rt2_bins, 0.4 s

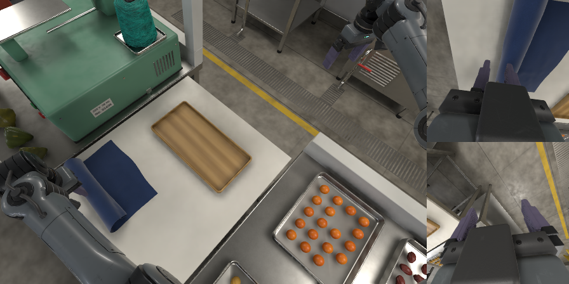R 537 -395 192, 0 0 -100, 0 -100 0, 94. L 418 505 76, 0 1 -100, 41 -91 0, 33. Base. Camera 163 219 714, 40 -19 -90, -36 -93 4

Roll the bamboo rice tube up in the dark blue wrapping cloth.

0 128 128 128 128 128 128 0 123 139 127 128 128 128 166 128 128 128
